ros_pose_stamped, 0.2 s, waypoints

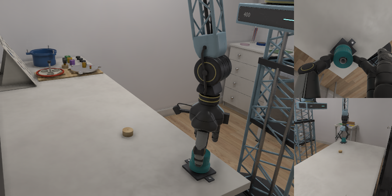R 502 213 68, 1 0 -100, -66 -75 0, 52, tips 0 -38 176, 30 108 170, 0 37 178, -30 109 170. Base. Camera 925 796 539, -34 -86 -38, -93 36 3
pose: {position: {x: 0.5018, y: 0.2129, z: 0.0682}, orientation: {x: 0.935, y: -0.354, z: 0.004, w: 0.000}}
gripper: {position: 0.0520}
thumb: {thumb_x: 0.0000, thumb_y: -0.0383, thumb_z: 0.1757}
index: {index_x: 0.0303, index_y: 0.1084, index_z: 0.1698}
middle: {middle_x: 0.0000, middle_y: 0.0370, middle_z: 0.1777}
ring: {ring_x: -0.0303, ring_y: 0.1087, ring_z: 0.1699}
base: {forward: 0.0000, left: 0.0000, turn_left: 0.000}

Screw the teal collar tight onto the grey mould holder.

pose: {position: {x: 0.5000, y: 0.2130, z: 0.0685}, orientation: {x: 0.840, y: -0.543, z: 0.002, w: -0.002}}
gripper: {position: 0.0374}
thumb: {thumb_x: 0.0000, thumb_y: -0.0183, thumb_z: 0.1701}
index: {index_x: 0.0303, index_y: 0.1049, index_z: 0.1719}
middle: {middle_x: 0.0000, middle_y: 0.0067, middle_z: 0.1680}
ring: {ring_x: -0.0303, ring_y: 0.1076, ring_z: 0.1702}
base: {forward: -0.0002, left: 0.0000, turn_left: 0.000}
